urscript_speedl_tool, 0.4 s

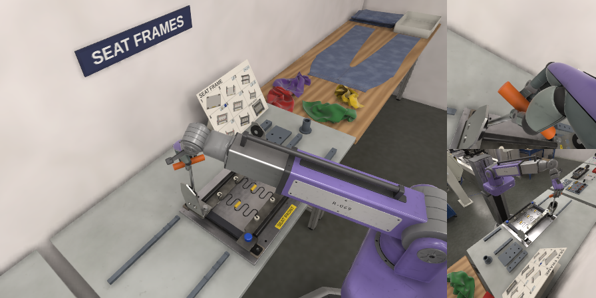R -160 724 713, 4 100 4, -53 -1 85, 7, tips 15 35 122, 21 58 122, 4 54 121, -12 53 119, -28 56 107. Base. Camera 999, -3 68 74, 100 4 0

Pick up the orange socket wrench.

speedl(in_tool([0.000, 0.004, 0.009, -0.01, -0.02, 0.06]), a=5)
rq_move(255)
set_thumb([0.000, 0.000, 0.000])
set_index([0.000, 0.000, 0.000])
set_middle([0.000, 0.000, 0.000])
set_ring([0.000, 0.000, 0.000])
set_little([0.000, 0.000, 0.000])
set_base([0.000, 0.000, 0.000])
